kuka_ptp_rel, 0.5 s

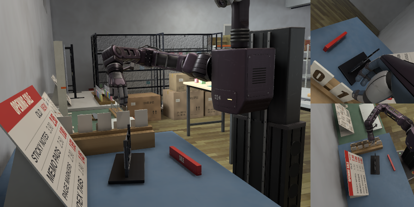R joints 117 72 -110 109 126 -66 -47, 418 -223 174, 0 0 -100, 21 98 0, 15, tips 12 25 105, 20 53 105, 5 53 105, -8 33 56, -18 33 50. Torso joints 621. Base. Camera 827 753 355, -48 -86 -17, -87 50 -3

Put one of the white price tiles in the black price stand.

PTP_REL {A1 -3.49, A2 0.79, A3 -0.90, A4 1.35, A5 -2.04, A6 3.48, A7 -1.32}
GRIP(13.6)
SET_thumb({thumb_x 0.0, thumb_y 3.1, thumb_z 0.0})
SET_index({index_x 0.0, index_y -2.1, index_z 0.0})
SET_middle({middle_x 0.0, middle_y -2.6, middle_z 0.0})
